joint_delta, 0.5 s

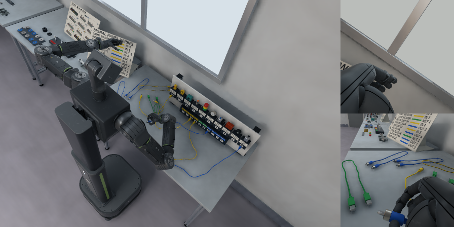R joints 13 37 -35 109 81 -69 -13, 347 -67 88, -48 31 -82, 53 85 2, 4, tips 14 26 90, 17 46 92, 5 38 52, -9 35 47, -18 35 43. L joints 79 101 -88 113 148 -7 21, 507 403 386, 55 -79 -26, -82 -57 0, 81, tips 13 10 103, 18 -89 104, 3 -90 105, -11 -90 102, -24 -88 86. Torso joints 798. Base. Camera -327 -655 1390, 52 32 -79, 66 -74 13

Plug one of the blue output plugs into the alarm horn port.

R299691688615527644645496t502511495i501489494m500500500r500500500l501499501 L499499500499500501500500t500500500 B500500500
